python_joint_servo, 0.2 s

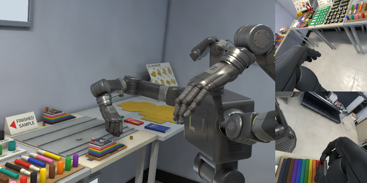R joints 99 58 -88 106 126 -77 -65, 399 -183 69, -1 0 -100, -35 94 0, 2, tips 18 34 106, 19 58 108, 7 44 64, -10 42 58, -22 42 52. L joints 20 112 24 87 110 -89 6, 381 494 354, 0 0 -100, -100 0 0, 96, tips 15 12 123, 21 -106 124, 4 -106 125, -13 -107 122, -28 -104 102. Torso joints 212. Base. Camera 788 1195 556, -32 -93 -19, -95 31 10
right.servo_j([1.728, 1.007, -1.528, 1.855, 2.193, -1.342, -1.127])
right.gripper.move(0.002)
right.move_thumb(0.018, 0.034, 0.106)
right.move_index(0.019, 0.058, 0.108)
right.move_middle(0.007, 0.044, 0.064)
right.move_ring(-0.010, 0.042, 0.058)
right.move_little(-0.022, 0.042, 0.052)
left.servo_j([0.341, 1.957, 0.419, 1.527, 1.922, -1.550, 0.113])
left.gripper.move(0.096)
left.move_thumb(0.015, 0.012, 0.123)
left.move_index(0.021, -0.106, 0.124)
left.move_middle(0.004, -0.106, 0.125)
left.move_ring(-0.013, -0.107, 0.122)
left.move_little(-0.028, -0.104, 0.102)
torso.move(0.212)
base.move(0.000, 0.000, 0.000)

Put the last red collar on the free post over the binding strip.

right.servo_j([1.759, 0.872, -1.541, 1.742, 2.173, -1.295, -1.035])
right.gripper.move(0.000)
right.move_thumb(0.018, 0.036, 0.104)
right.move_index(0.019, 0.055, 0.106)
left.servo_j([0.339, 1.951, 0.415, 1.532, 1.918, -1.547, 0.115])
torso.move(0.214)
